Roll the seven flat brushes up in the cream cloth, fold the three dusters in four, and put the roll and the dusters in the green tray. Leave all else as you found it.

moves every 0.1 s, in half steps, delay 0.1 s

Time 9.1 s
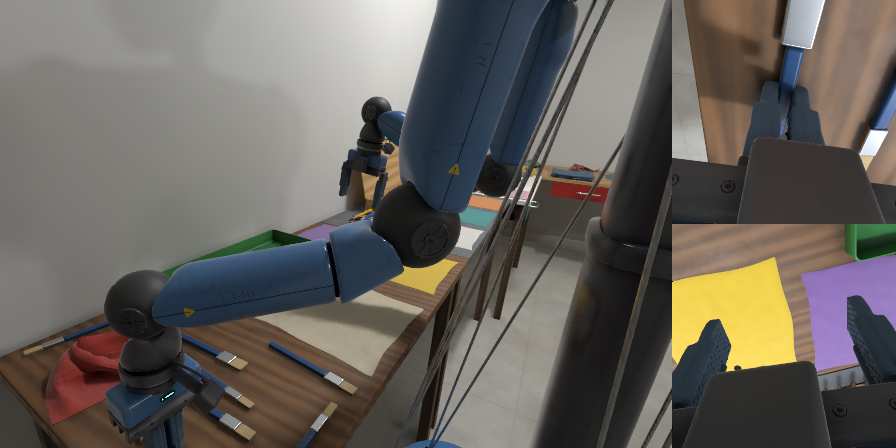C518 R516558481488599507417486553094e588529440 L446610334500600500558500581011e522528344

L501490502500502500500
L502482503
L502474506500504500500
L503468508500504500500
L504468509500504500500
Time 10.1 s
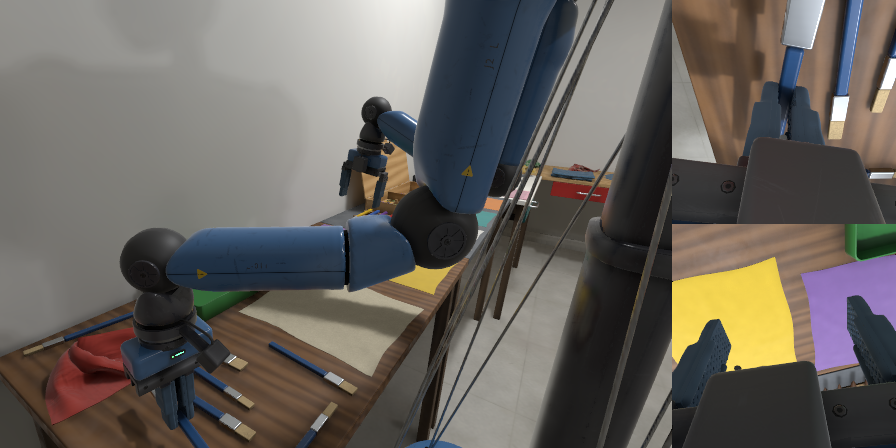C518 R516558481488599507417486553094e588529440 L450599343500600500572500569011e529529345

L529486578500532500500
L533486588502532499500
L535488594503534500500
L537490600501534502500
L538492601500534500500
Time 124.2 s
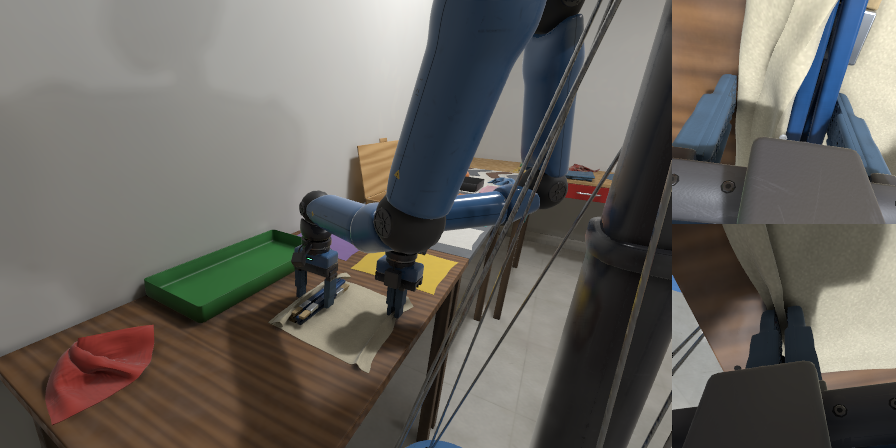C518 R537610425500600500416500554008e614535440 L490609436500600500584500446072e525534367

L497500502
L497500502500500500496
L497500502
L495500504500500500497
hold
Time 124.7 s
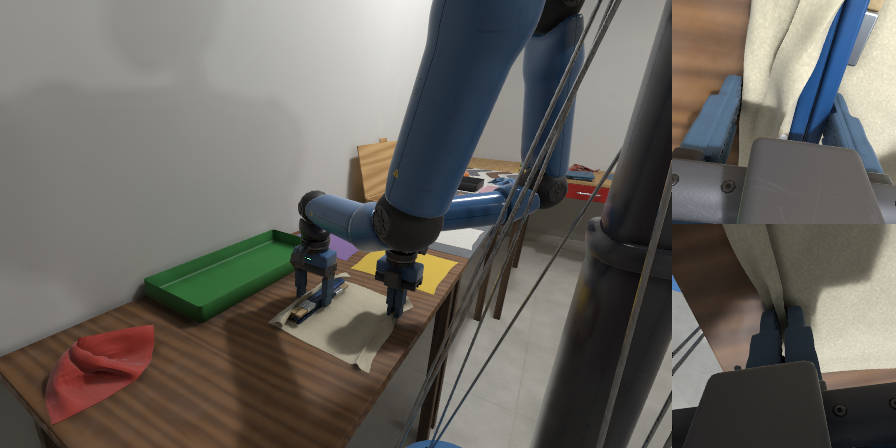C518 R537610425500600500416500554008e614535440 L489609436500600499584500446062e525533368

L495500504500500500496
L494500502
L494498502500500500497
L497500502
L497500502
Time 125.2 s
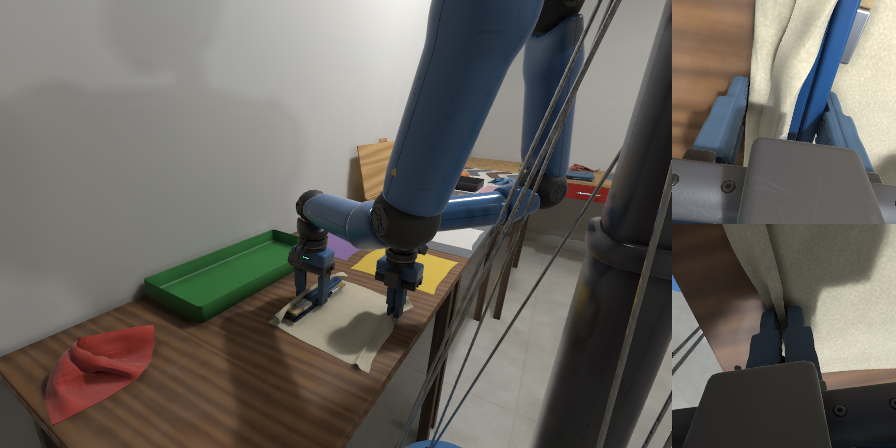C518 R537610425500600500416500554008e614535440 L488609437500600500584500446055e524533368

hold
hold
L500500500500500500496
hold
L498500501
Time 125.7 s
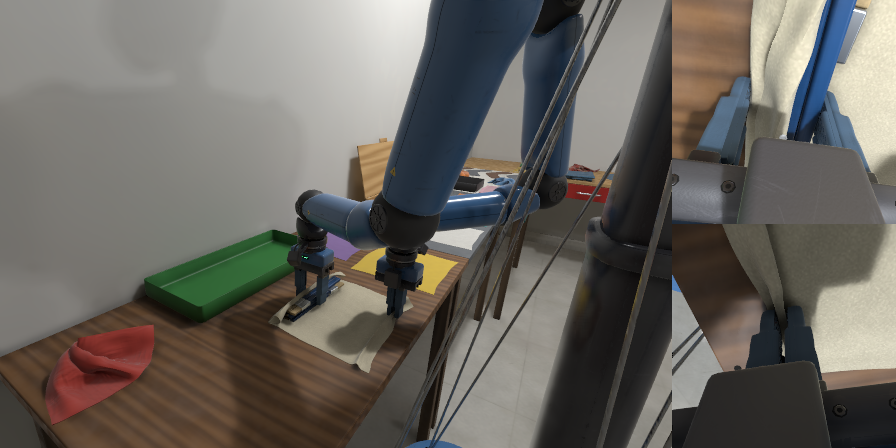C518 R537610425500600500416500554008e614535440 L487609437500600500584500446051e524533369

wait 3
L500500500500500500508
L503500500502500499517
L504498499
L503498498
L503492498
L503484498
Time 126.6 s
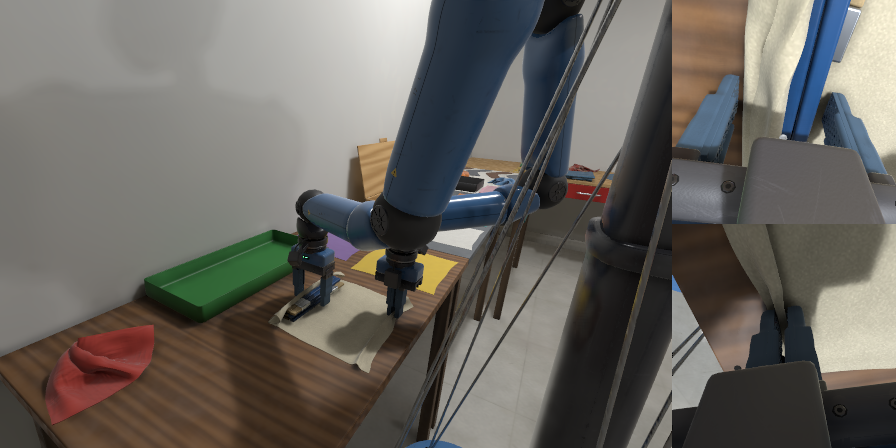C518 R537610425500600500416500554008e614535440 L488609437501600500584500446068e524533368

L502474499
L502468499
L502464499
L500466497
L500472497
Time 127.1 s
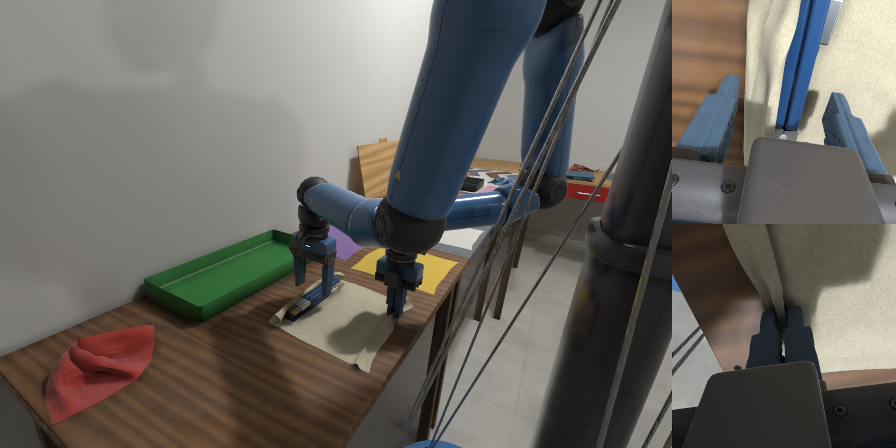C518 R537610425500600500416500554008e614535440 L489600436500600501584500446068e526534366

L501480494500500500496
L508488487
L515494476500500500493
L526498458
L535498444500500500496
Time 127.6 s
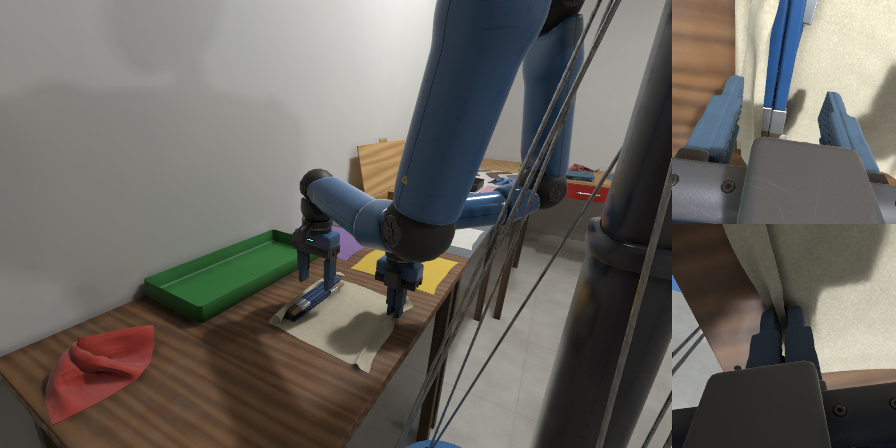C518 R537610425500600499416501554008e614535440 L492596430500600501584500446061e529535359

L543498433
L548498427500500500496
L551500422
L551500422497500500497
L547498425
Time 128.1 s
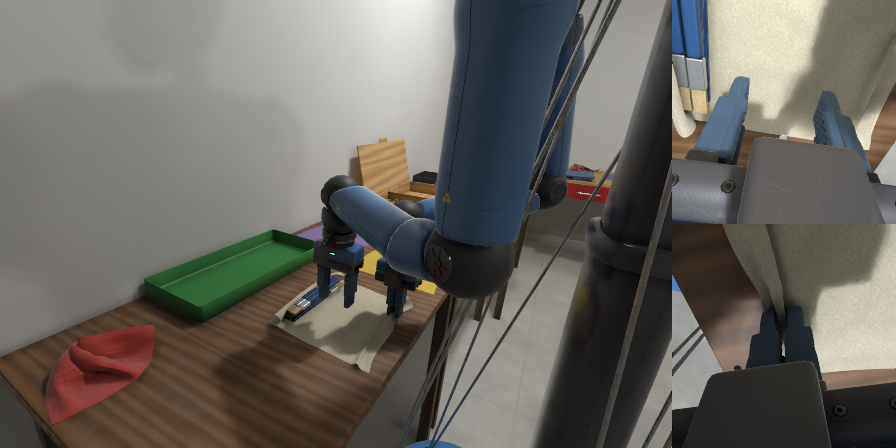C518 R537610425500600500416500554008e614535440 L505596410500600500584500446050e540536338

L541498435500500500496
L535500447
L527502460
L520508470
L514514479
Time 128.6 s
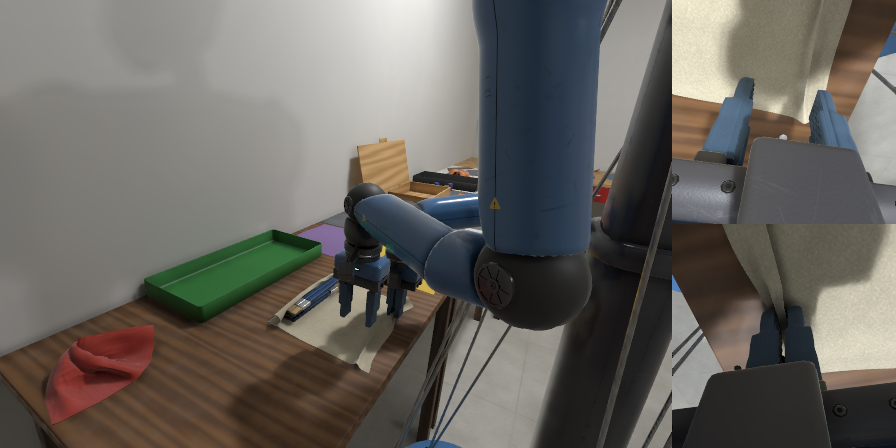C518 R537610425500600500416500554008e614535440 L514596396500600501584500446046e546533323

L511522484
L509528486
L510530487
L509528488
L504524492
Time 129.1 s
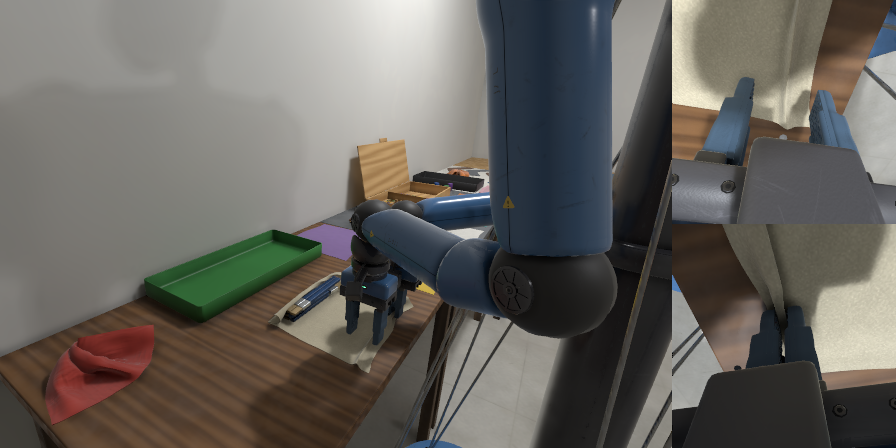C518 R537610425500600500416500554008e614535440 L517603392500600500584500446046e548532319

L502516496
L502508499
hold
hold
L498502501500500500497
L498504501
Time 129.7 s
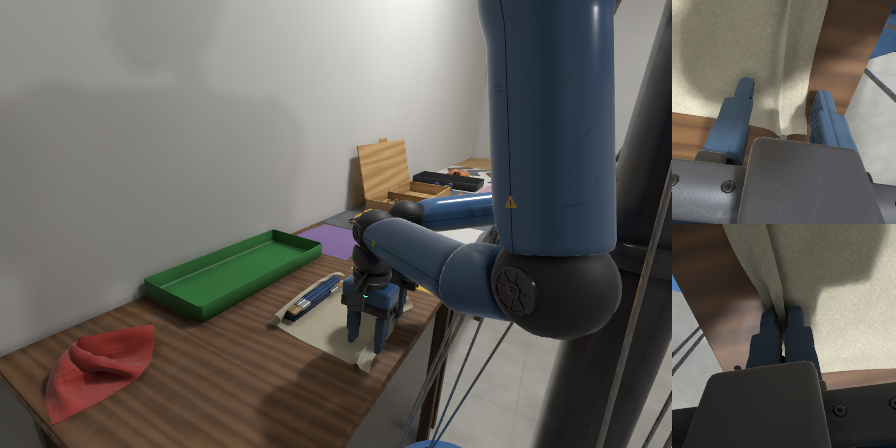C518 R537610425500600500416500554008e614535440 L517606391500600500584500446046e548532319

L498508501
L498510501
L498512501
L500512503500502500495
L500510503
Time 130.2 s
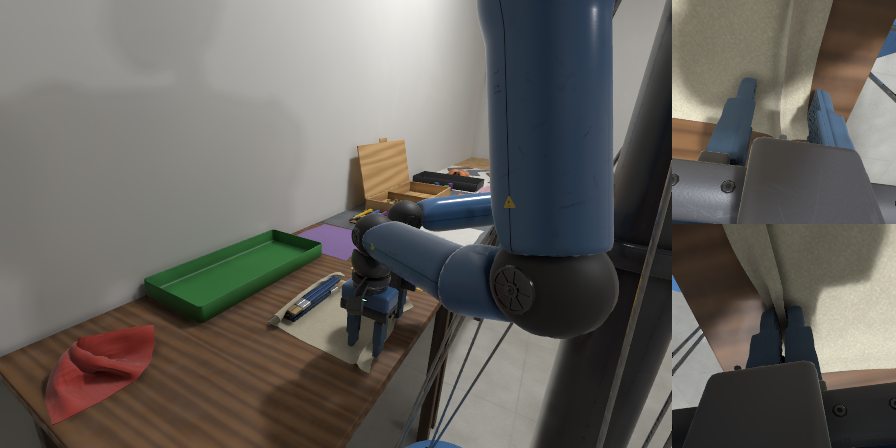C518 R537610425500600500416500554008e614535440 L517608391500600500584500446043e548532319

L500506500
hold
hold
hold
L498502501
L498506501
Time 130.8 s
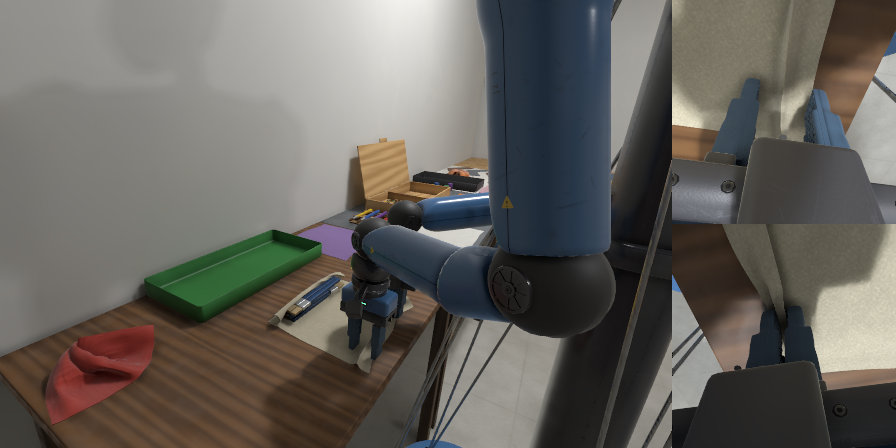C518 R537610425500600500416500554008e614535440 L517610391500600500584500445038e547532320

L500506500
L500506500
hold
hold
L500504500500500500493
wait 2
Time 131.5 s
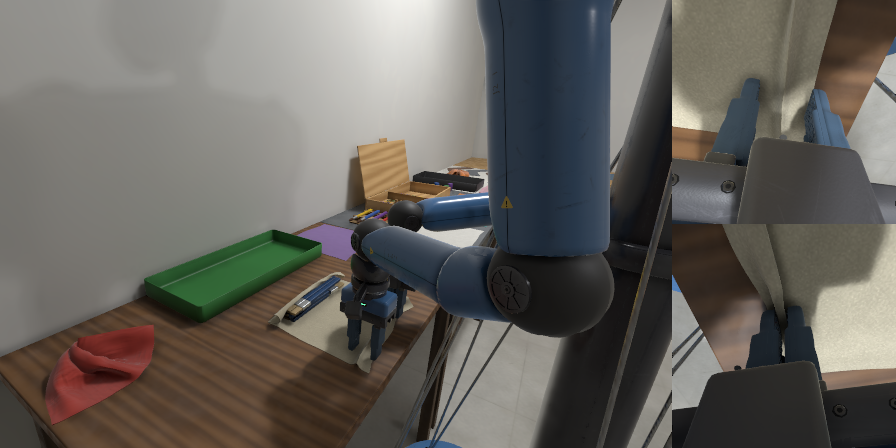C518 R537610425500600500416500554008e614535440 L517610392500600500584500445034e547532320

L500506500
hold
hold
L498504501500500500495
hold
L497504502500500500494
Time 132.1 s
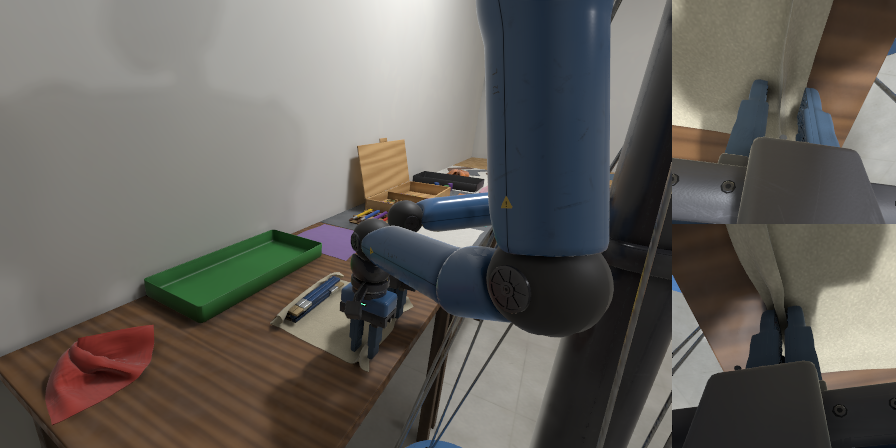C518 R537610425500600500416500554008e614535440 L517610392500600500584500445026e547533320

L496506501
L496506501500500500495
L494504502
L494506502500500500494
hold
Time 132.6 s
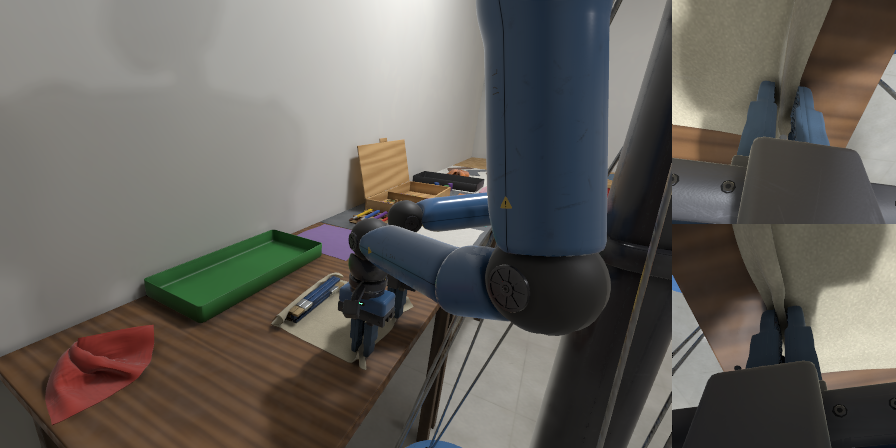C518 R537610425500600500416500554008e614535440 L516610392500600500584500445010e547533321

L497506502500500500497
hold
L496504501500500500495
hold
L498506501
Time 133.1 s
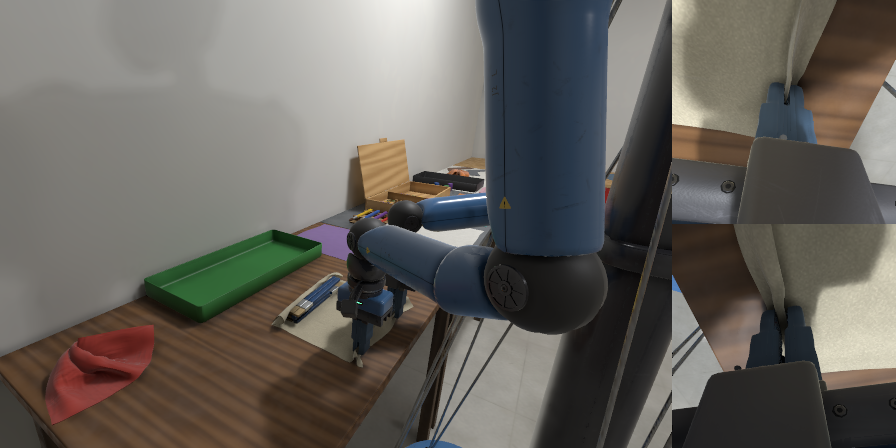C518 R537610425500600500416500554008e614535440 L515610393500600500584500445002e547533322

hold
hold
L498504501
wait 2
R500502503 L498500501
R498496504501500502500 L496492501500498503500
R495484504502500503500 L494482502501498504500
R492474503502500503500 L494474505502500503500
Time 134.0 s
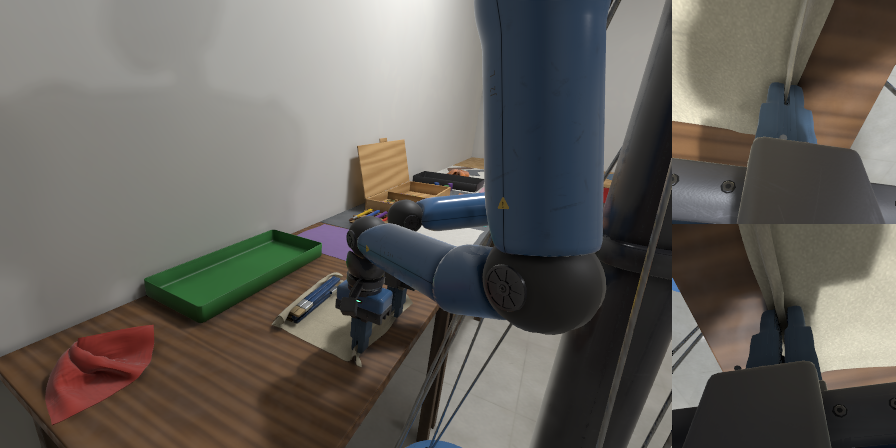C518 R536609426499600500416499554008e614535440 L514608393499600501584501446002e547533321

R492466506502500503500 L494466505502500503500
R492464506504500505500 L491464504502500503500
R489464506 L489464506501500504500
R488464507502500503500 L489464506
R486464508 L489464508501500502500
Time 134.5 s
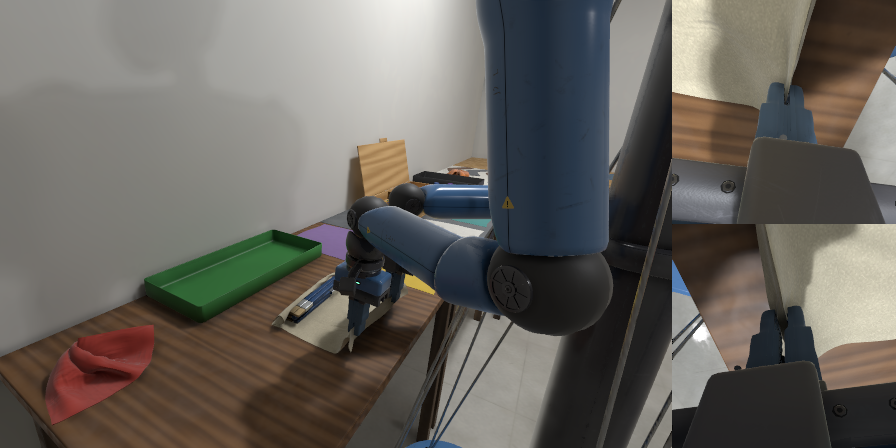C518 R534600427496600502416495554008e615534440 L512599394496600502584505446002e548533321

R486464511 L486464511
R482464513 L481464512
R478462514 L478462514501500502500
R475462516501500502500 L476462515
R473464518 L475464516
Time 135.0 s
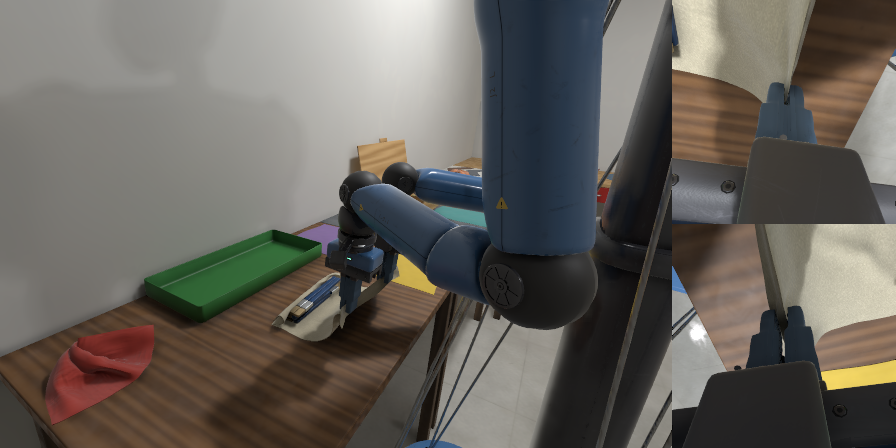C518 R529590431495600503416494554008e612535438 L507589398495600503584506446002e547534324

R473468518 L473466518
R472468519 L473470518
R470472520502500499500 L472474519
R469476518500502497500 L470476520
R467476520499500496500 L468478521498500497500
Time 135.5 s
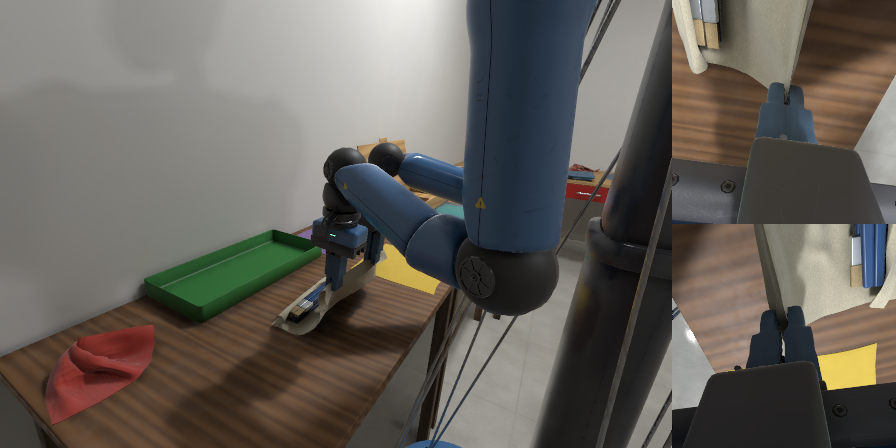C518 R521581436495600504416494554008e604536436 L500581403495600503584506446002e544535333

R467476522498500497500 L466480521
R465480523498500497500 L464482522498500497500
R465484523499500496500 L467484522498498497500
R464486522498500497500 L467488522498500497500
R464492522498500497500 L466492521496500495500
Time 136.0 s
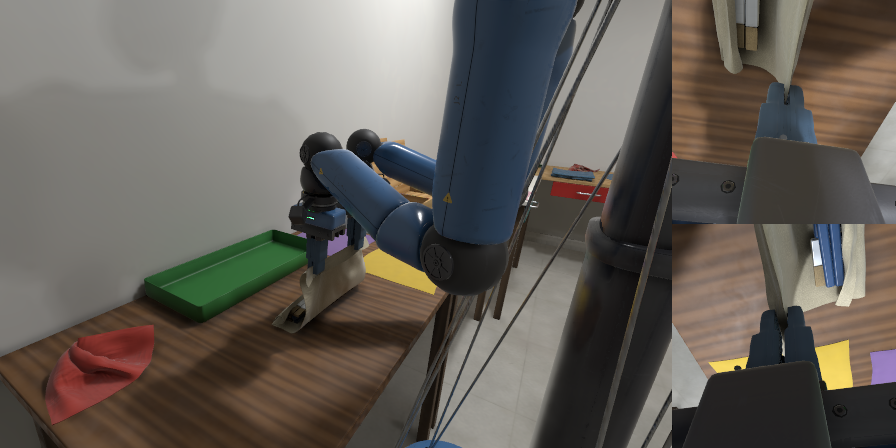C518 R511575442499600501416499554008e589537437 L489575409499600501584502446002e536537346

R465496523498500497500 L466496521496500495500
R467500522496500495500 L467500522498500497500
R466502521498500494500 L467502522498500497500
R466504521499500496500 L467504522496500495500
R467506522498500497500 L466506521496500495500
